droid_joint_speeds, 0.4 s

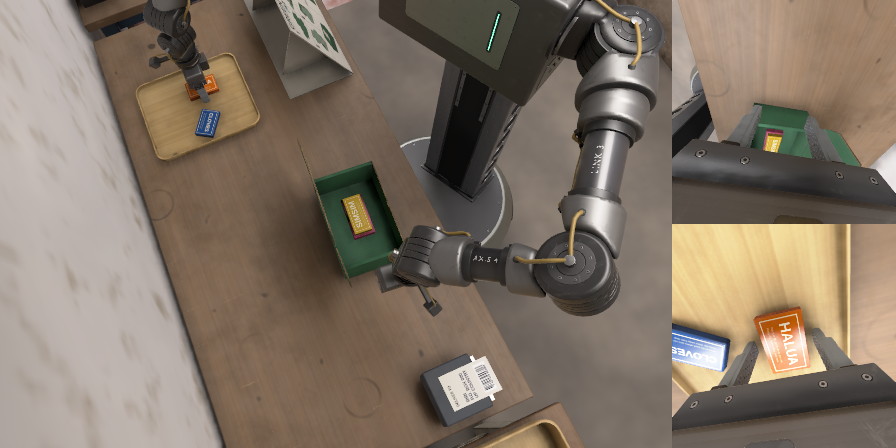R joints 66 67 -119 74 -38 4 129, 370 -617 17, 0 0 -100, -47 -88 0, 76. L joints 90 27 -118 102 -53 -3 41, 494 170 161, 0 -16 -99, 85 -52 9, 61. Torso joints 864. Base. Camera 760 319 1325, -23 -27 -94, -65 76 -6

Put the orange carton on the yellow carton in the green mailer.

[-0.01, -0.01, 0.00, -0.01, 0.00, 0.01, 0.00, 0.54, 0.00, 0.00, 0.00, 0.00, 0.00, 0.00, 0.00, 0.45, 0.000, 0.000, 0.000, 0.000]
